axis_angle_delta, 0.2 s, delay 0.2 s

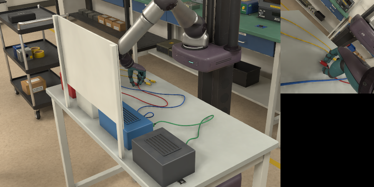R 369 -102 16, 0 0 -100, -99 -12 0, 24, tips 15 27 124, 23 66 125, 7 66 125, -10 41 66, -21 39 60. Base. Camera 1285 1390 825, -48 -76 -45, -83 55 -5

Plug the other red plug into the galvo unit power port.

position: 0.0 0.0 -0.3; rotation: -0.60 -0.11 -0.79 0.1; gripper: 1.5; thumb: 0.0 0.4 0.0; index: 0.0 -0.5 0.0; middle: 0.0 -0.5 0.0; ring: 0.0 0.0 0.0; little: 0.0 0.0 0.0
base: 0.0 0.0 0.0
